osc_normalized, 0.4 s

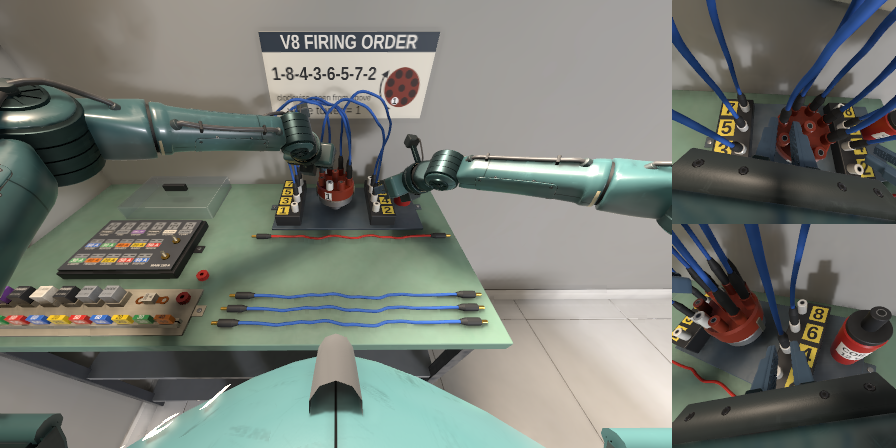R 633 -129 107, 66 38 -65, 51 -86 2, 19. L 668 46 158, 72 -13 -68, -19 -98 -2, 18. Base. Head 0 43. Camera 112 0 459, 73 0 -68, 0 -100 0

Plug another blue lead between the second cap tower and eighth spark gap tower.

[-0.246, -0.133, 0.085, -0.296, 0.167, 0.179, 0.51, -0.301, 0.101, 0.055, 0.259, 0.216, -0.223, 0.51, 0.000, 0.000, 0.000, 0.000, 0.000]
